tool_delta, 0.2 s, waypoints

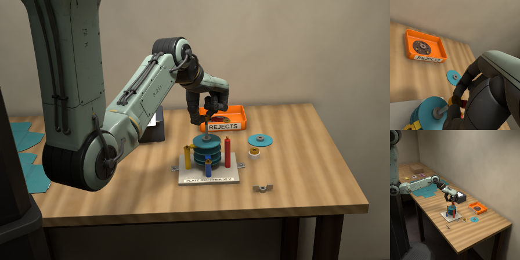R 8 532 1054, 4 100 4, 63 -6 77, 6, tips 22 38 128, 25 72 130, 8 54 76, -13 52 68. Base. Camera 1528, -2 47 88, 100 5 0

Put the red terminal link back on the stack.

R500500504500500500494t501510497i502490495m500499501r500500500 B500500500
